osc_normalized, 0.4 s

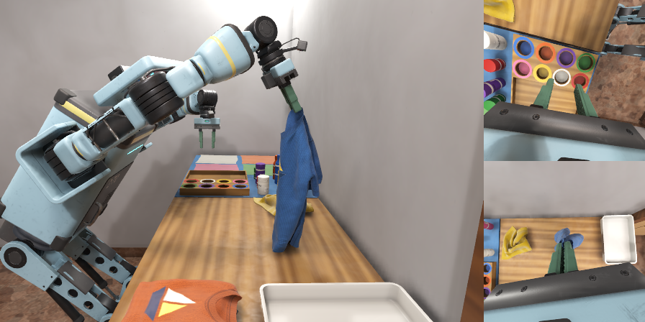R 688 -247 409, 49 1 -87, 20 -97 10, 3. L 405 296 207, 1 -14 -99, -100 -2 0, 40. Base. Camera 529 -1118 455, 2 98 -22, 100 -2 2

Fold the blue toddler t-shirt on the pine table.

[-0.184, 0.035, -0.241, -0.024, 0.051, 0.038, 1.00, 0.000, 0.000, 0.000, 0.000, 0.000, 0.000, 0.27, 0.000, 0.000, 0.000]
